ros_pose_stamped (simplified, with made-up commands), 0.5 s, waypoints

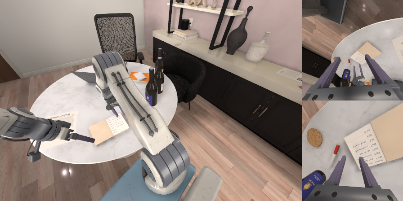R 733 -320 81, -18 -14 -97, 71 67 -22, 42. L 615 -63 242, 1 -41 -91, 88 44 -19, 80. Camera 216 -61 731, 49 -53 -69, -74 -67 0
right_pose: {position: {x: 0.7328, y: -0.3196, z: 0.0809}, orientation: {x: -0.392, y: -0.913, z: 0.099, w: 0.056}}
right_gripper: {position: 0.0424}
left_pose: {position: {x: 0.6148, y: -0.0634, z: 0.2422}, orientation: {x: 0.498, y: 0.841, z: -0.179, w: 0.112}}
left_gripper: {position: 0.0800}

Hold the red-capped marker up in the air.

right_pose: {position: {x: 0.6953, y: -0.4602, z: 0.0481}, orientation: {x: -0.549, y: -0.833, z: -0.040, w: 0.063}}
left_pose: {position: {x: 0.6165, y: -0.2223, z: 0.1859}, orientation: {x: 0.502, y: 0.838, z: -0.180, w: 0.116}}
